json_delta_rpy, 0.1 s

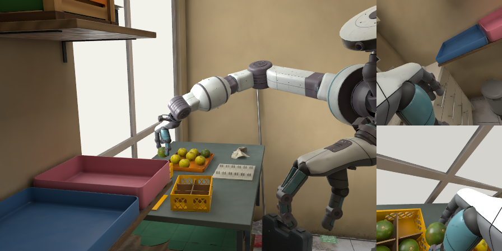R 831 -555 132, 1 -3 -100, 51 -86 4, 29, tips 22 23 153, 22 90 154, 9 56 79. L 536 489 273, 20 3 -98, -97 -13 -21, 59, tips 21 -18 154, 34 -97 155, 9 -98 155. Base. Camera 788 1089 574, -5 -98 -19, -100 5 -2

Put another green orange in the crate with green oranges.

{"right": {"position": {"x": 7.4, "y": 20.5, "z": 1.8}, "rotation": {"roll": -0.1, "pitch": 0.0, "yaw": -0.4}, "grip": 0.12}}
